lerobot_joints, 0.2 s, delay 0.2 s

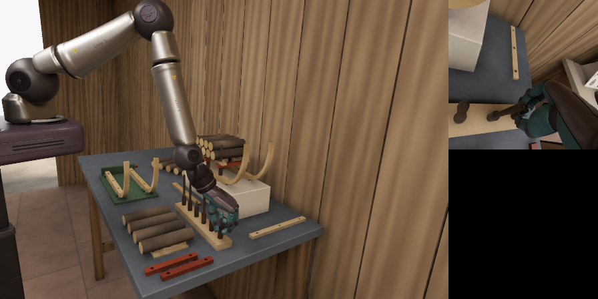R joints 48 63 -10 101 -33 -19 32, 361 -404 54, -6 6 -100, 67 -74 -9, 7, tips 15 37 124, 24 60 126, 6 57 125, -10 40 63, -21 39 56. Torso joints 847. Base. Camera -191 -846 465, 76 61 -24, 63 -77 4
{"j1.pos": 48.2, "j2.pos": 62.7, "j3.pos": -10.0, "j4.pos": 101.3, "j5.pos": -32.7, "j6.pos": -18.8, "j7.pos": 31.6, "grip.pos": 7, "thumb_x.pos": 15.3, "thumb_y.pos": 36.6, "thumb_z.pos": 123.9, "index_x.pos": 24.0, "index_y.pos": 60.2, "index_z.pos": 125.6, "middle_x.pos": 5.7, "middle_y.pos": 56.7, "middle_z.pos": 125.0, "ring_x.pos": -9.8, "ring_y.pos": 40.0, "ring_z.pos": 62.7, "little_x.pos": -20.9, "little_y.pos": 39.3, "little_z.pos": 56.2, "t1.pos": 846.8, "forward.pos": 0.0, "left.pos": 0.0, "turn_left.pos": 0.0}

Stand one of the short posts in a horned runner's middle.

{"j1.pos": 52.8, "j2.pos": 54.7, "j3.pos": -5.0, "j4.pos": 104.4, "j5.pos": -39.6, "j6.pos": -13.9, "j7.pos": 31.9, "grip.pos": 0, "thumb_x.pos": 16.0, "thumb_y.pos": 48.9, "thumb_z.pos": 119.8, "index_x.pos": 22.8, "index_y.pos": 52.0, "index_z.pos": 122.4, "middle_x.pos": 6.3, "middle_y.pos": 50.1, "middle_z.pos": 122.1, "ring_x.pos": -9.8, "ring_y.pos": 40.0, "ring_z.pos": 58.7, "little_x.pos": -20.7, "little_y.pos": 39.3, "little_z.pos": 53.4, "t1.pos": 846.9, "forward.pos": 0.0, "left.pos": 0.0, "turn_left.pos": 0.0}
